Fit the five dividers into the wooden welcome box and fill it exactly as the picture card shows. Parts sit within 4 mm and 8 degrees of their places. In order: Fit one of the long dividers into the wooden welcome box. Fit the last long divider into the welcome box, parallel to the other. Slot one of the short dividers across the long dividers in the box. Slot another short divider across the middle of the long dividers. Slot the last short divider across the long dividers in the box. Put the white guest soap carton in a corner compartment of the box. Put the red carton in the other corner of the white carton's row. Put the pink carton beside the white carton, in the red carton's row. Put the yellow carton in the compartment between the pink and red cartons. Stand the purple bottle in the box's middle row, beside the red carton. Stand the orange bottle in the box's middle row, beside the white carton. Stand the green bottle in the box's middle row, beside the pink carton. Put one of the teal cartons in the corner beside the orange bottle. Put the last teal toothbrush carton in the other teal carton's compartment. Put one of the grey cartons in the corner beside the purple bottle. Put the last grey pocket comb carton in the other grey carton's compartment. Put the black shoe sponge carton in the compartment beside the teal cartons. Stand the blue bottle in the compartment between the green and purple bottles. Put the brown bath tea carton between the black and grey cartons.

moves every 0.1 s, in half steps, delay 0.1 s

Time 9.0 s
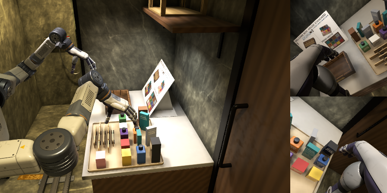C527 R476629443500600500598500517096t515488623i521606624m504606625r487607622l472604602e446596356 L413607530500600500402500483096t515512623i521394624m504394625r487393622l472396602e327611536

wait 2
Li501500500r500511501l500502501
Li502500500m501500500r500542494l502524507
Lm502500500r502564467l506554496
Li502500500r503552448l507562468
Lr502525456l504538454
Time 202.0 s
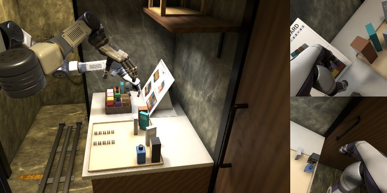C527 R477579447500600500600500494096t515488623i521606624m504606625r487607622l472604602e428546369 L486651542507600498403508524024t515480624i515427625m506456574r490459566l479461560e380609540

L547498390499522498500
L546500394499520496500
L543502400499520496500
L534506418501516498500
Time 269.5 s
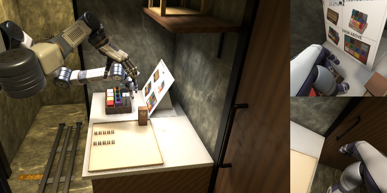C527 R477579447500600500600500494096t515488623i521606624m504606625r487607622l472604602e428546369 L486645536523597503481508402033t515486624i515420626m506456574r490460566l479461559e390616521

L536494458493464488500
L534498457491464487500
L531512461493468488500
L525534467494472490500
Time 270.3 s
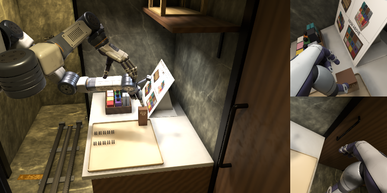C527 R477579447500600500600500494096t515488623i521606624m504606625r487607622l472604602e428546369 L497653524533594507517501402033t515486624i515420626m506456574r490460566l479461559e402614504

hold
hold
hold
L504512499498500499500
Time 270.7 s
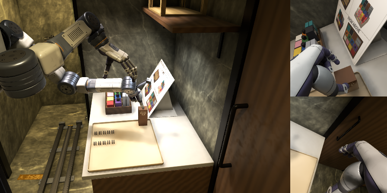C527 R477579447500600500600500495096t515488623i521606624m504606625r487607622l472604602e428546369 L497654524533594507517501401033t515486624i515420626m506456574r490460566l479461559e402614504

L508524500
L506530500
L502528501
L500526500
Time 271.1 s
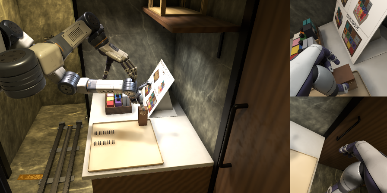C527 R477579447500600500600500494096t515488623i521606624m504606625r487607622l472604602e428546369 L498659524534594506517500401033t515486624i515420626m506456574r490460566l479461559e403613503

L500524500
L500514500
hold
hold
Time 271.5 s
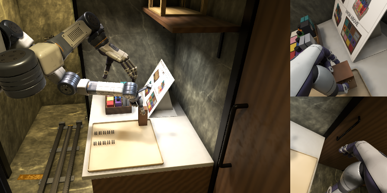C527 R477579447500600500600500494096t515488623i521606624m504606625r487607622l472604602e428546369 L498663524534594506517500401033t515486624i515420626m506456574r490460566l479461559e403614503

L500500500
hold
Lt500495500i500505500
hold
Li500505500
Lt500496500i500506500
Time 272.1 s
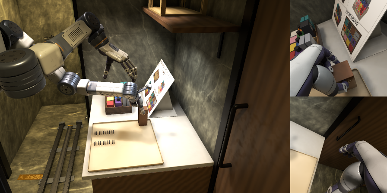C527 R477579447500600500600500494096t515488623i521606624m504606625r487607622l472604602e428546369 L498663524534594506517500401027t515482624i515424626m506456574r490460566l479461559e403614503

Li500506500
Lt500501500i500502500
Lt500496499i501505499r500500499
Lt500491499i501509498m500500497r500500497l500499498
Lt501487498i501512497l501500497
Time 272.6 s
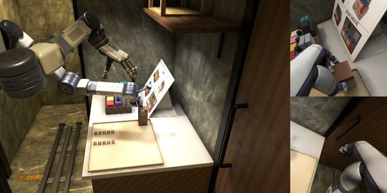C527 R477579447500600500600500495096t515488623i521606624m504606625r487607622l472604602e428546369 L498663524534594506517500401025t515482624i515427626m506457574r490460565l479461559e403614503

Lt501488498i501511498m500500497r500500497l501500497
L500486500t501487498i501512498m500500497r500500497l501500498
L500462500m500500497l500500498
L499434502500502500500t501488498m500500497r500500497l500500498
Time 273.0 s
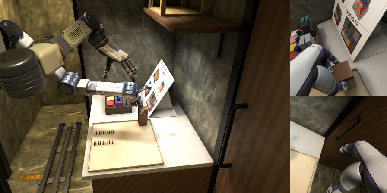C527 R477579447500600500600500494096t515488623i521606624m504606625r487607622l472604602e428546369 L498661524534594506517500401024t515481624i515428625m506456569r490460562l479461556e402614503

L497412505500504500500m500500497l500500498
L491408518500512500500
L481416534500524500500m500500497r500499497l500499498e473502557
L473438547500536500500e456508573
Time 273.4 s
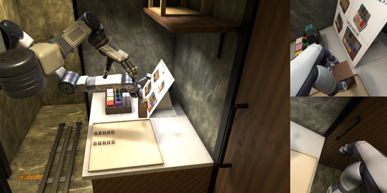C527 R477579447500600500600500495096t515488623i521606624m504606625r487607622l472604602e428546369 L497644526534594504511500401024t515481624i515428626m506456566r490460559l479461554e400614510

L470456552500540500500e447508577
L469470554500542500500m500499498r500499499l500499499
L469474556500542500500
L469474554500542500500
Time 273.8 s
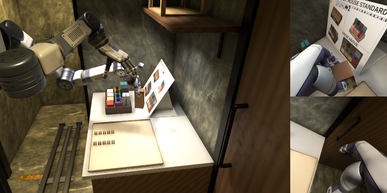C527 R477579447500600500600500495096t515488623i521606624m504606625r487607622l472604602e428546369 L491636536534594495484500401024t515481624i515428626m506456563r490459557l478459552e389615524

L471472555500542500500r500499499l500499499
L471472555500544500500
L471474555500544500500
L469474554500542500500
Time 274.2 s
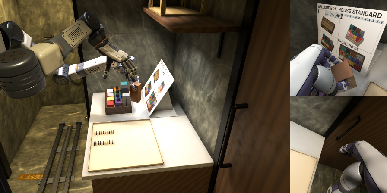C527 R477579447500600500600500494096t515488623i521606624m504606625r487607622l472604602e428546369 L485631546530594485456500410024t515481624i515428626m506455563r490458556l478458551e378611538

L469474554500542500500
L471472555500542500500
L471474555498542499500
L471474555498542499500e460454551
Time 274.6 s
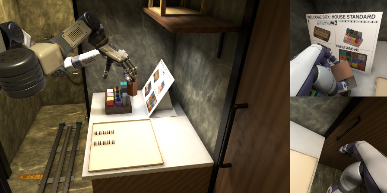C527 R477579447500600500600500495096t515488623i521606624m504606625r487607622l472604602e428546369 L479626557525594477432500427024t515481624i515428626m506455563r490458556l478458551e369604549

L472474553500542500500
L472472553500542500500
L472474553500542500500
L471476555500542500500
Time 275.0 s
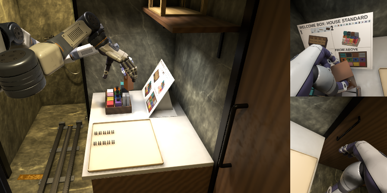C527 R477579447500600500600500495096t515488623i521606624m504606625r487607622l472604602e428546369 L473621567517594471413500450024t515481624i515428626m506455563r490458556l478458551e364595558

L472482551500540500500
L474502545500536500500
L480534536499528498500
L488558524500518500500
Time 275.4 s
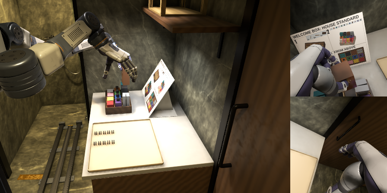C527 R477579447500600500600500495096t515488623i521606624m504606625r487607622l472604602e428546369 L467619577509594467403500474024t515481624i515428626m506455563r490458556l478458551e364591560

L496562509500510500500
L500546500
hold
hold
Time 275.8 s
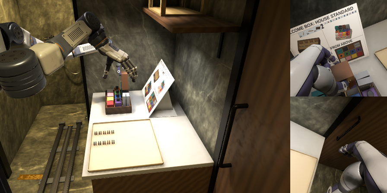C527 R477579447500600500600500494096t515488623i521606624m504606625r487607622l472604602e428546369 L466630579507594466402500480024t515481624i515428626m506455563r490458556l478458551e365594558

L498500499
hold
hold
L502502501501498504500
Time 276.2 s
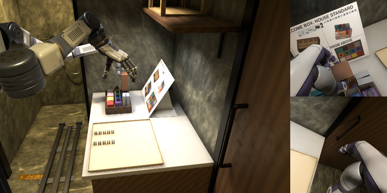C527 R477579447500600500600500494096t515488623i521606624m504606625r487607622l472604602e428546369 L466630579507594467402500480024t515481624i515428626m506455563r490458556l478458551e365594558

L499506502502498509500
L499520502504500509500
L500538500502500507500
L500560500
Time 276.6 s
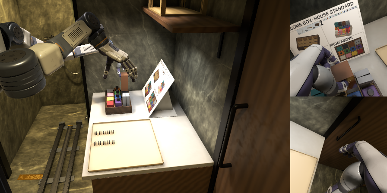C527 R477579447500600500600500494096t515488623i521606624m504606625r487607622l472604602e428546369 L465633579503595468402496480024t515481624i515428626m506455563r490458556l478458551e366594558

L500572500
L500570500
L500556500
L500532500
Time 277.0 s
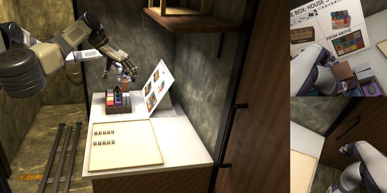C527 R477579447500600500600500494096t515488623i521606624m504606625r487607622l472604602e428546369 L466646579502595468402495480024t515481624i515428626m506455563r490458556l478458551e368598554

L500512500
hold
hold
L500500500
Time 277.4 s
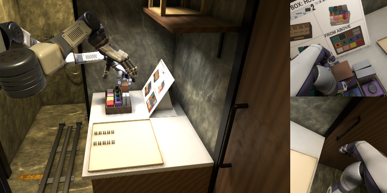C527 R477579447500600500600500495096t515488623i521606624m504606625r487607622l472604602e428546369 L466649579502595468402495479024t515481624i515428626m506455563r490458556l478458551e368599554

L500502500
L500506500500502500500
L500510500
L500510500499502498500
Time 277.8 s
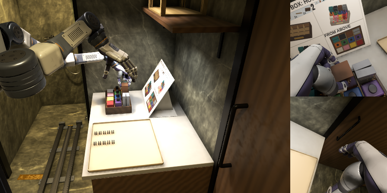C527 R477579447500600500600500495096t515488623i521606624m504606625r487607622l472604602e428546369 L466649579502595468402495480024t515481624i515428626m506455563r490458556l478458551e369599553

L500512500
L500512500
L500510500
L500510500
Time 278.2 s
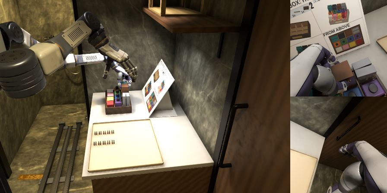C527 R477579447500600500600500494096t515488623i521606624m504606625r487607622l472604602e428546369 L466652579503595467402496481024t515480624i515428626m506455563r490458556l478458551e369600553

L498514499
L499518498
L500498500
hold
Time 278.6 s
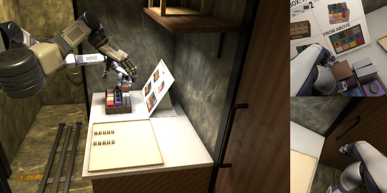C527 R476579447500600500600500494096t515488623i521606624m504606625r487607622l472604602e428546369 L466652580503595467402497480024t515480624i515427626m506455563r490458556l478458551e370600552

L498498499
hold
hold
hold
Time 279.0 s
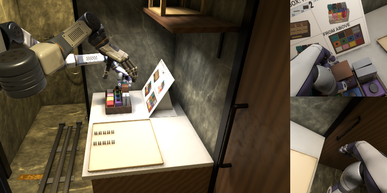C527 R477579447500600500600500494096t515488623i521606624m504606625r487607622l472604602e428546369 L466652579503595467402496481024t515480624i515427626m506455563r490458556l478458551e369600553

L500490500
L500482500
L500476500
L500478500t499489498r499499500
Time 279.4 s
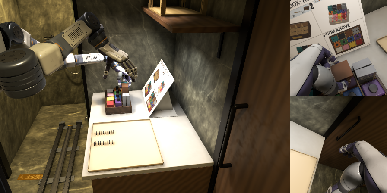C527 R477579447500600500600500494096t515488623i521606624m504606625r487607622l472604602e428546369 L466650579503595467402496481024t515480624i515427626m506455563r490458556l478458551e369599553

L500484500
hold
hold
hold
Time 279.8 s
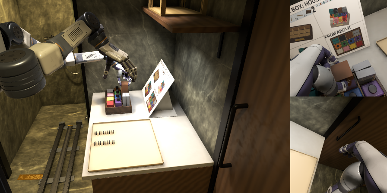C527 R477579447500600500600500494096t515488623i521606624m504606625r487607622l472604602e428546369 L466647579503595467402496481024t514480624i515428626m506455563r490457556l478458551e368599554

L500500500499500502500
L500498500497500503500
hold
L500498500497500503500t502489498
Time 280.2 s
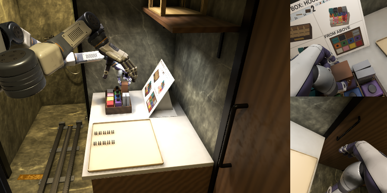C527 R477579447500600500600500494096t515488623i521606624m504606625r487607622l472604602e428546369 L466647579501594466402495481024t514480624i515428626m506455563r489457556l478458551e369598554

hold
L500500500497500503500
L500498500497502503500
L500498500497502503500
